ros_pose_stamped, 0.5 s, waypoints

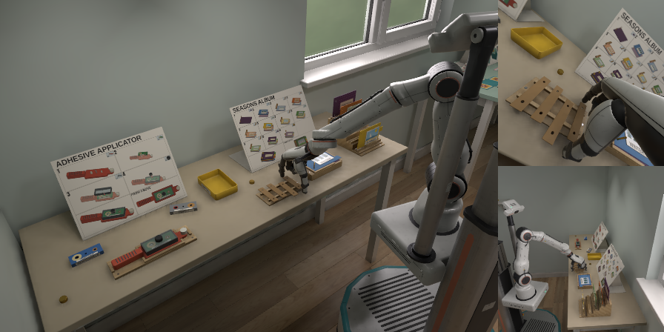R 430 401 24, 3 0 -100, 96 29 2, 81, tips 22 -4 176, 21 136 178, 9 62 106, -14 57 93, -31 55 85. Base. Camera -716 944 924, 80 -25 -54, -32 -95 -4
pose: {position: {x: 0.4296, y: 0.4012, z: 0.0242}, orientation: {x: 0.595, y: 0.803, z: 0.006, w: 0.012}}
gripper: {position: 0.0811}
thumb: {thumb_x: 0.0215, thumb_y: -0.0036, thumb_z: 0.1763}
index: {index_x: 0.0212, index_y: 0.1361, index_z: 0.1775}
middle: {middle_x: 0.0092, middle_y: 0.0616, middle_z: 0.1056}
ring: {ring_x: -0.0144, ring_y: 0.0573, ring_z: 0.0935}
little: {little_x: -0.0306, little_y: 0.0554, little_z: 0.0845}
base: {forward: 0.0000, left: 0.0000, turn_left: 0.000}

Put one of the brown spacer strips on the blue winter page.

pose: {position: {x: 0.4299, y: 0.4020, z: 0.0241}, orientation: {x: 0.595, y: 0.803, z: 0.006, w: 0.012}}
gripper: {position: 0.0544}
thumb: {thumb_x: 0.0217, thumb_y: 0.0085, thumb_z: 0.1764}
index: {index_x: 0.0213, index_y: 0.1229, index_z: 0.1775}
middle: {middle_x: 0.0092, middle_y: 0.0616, middle_z: 0.1053}
ring: {ring_x: -0.0144, ring_y: 0.0573, ring_z: 0.0934}
little: {little_x: -0.0295, little_y: 0.0554, little_z: 0.0843}
base: {forward: 0.0001, left: -0.0002, turn_left: 0.000}
